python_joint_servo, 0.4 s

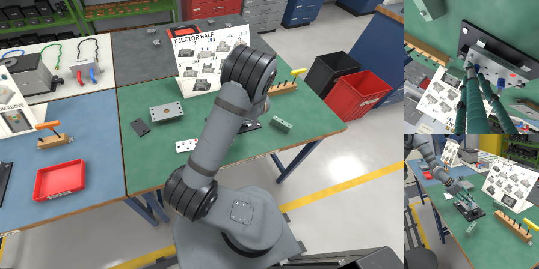R joints -53 106 37 118 116 23 -61, 520 -225 86, 57 -28 -78, -70 34 -63, 33. Torso joints 775. Base. Camera 8 146 748, 54 -18 -82, -31 -95 0
arm.servo_j([-0.918, 1.850, 0.646, 2.058, 2.031, 0.399, -1.072])
arm.gripper.move(0.033)
torso.move(0.775)
base.move(0.000, 0.000, 0.000)

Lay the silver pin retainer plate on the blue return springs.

arm.servo_j([-0.843, 1.778, 0.592, 2.092, 1.957, 0.378, -0.986])
arm.gripper.move(0.035)
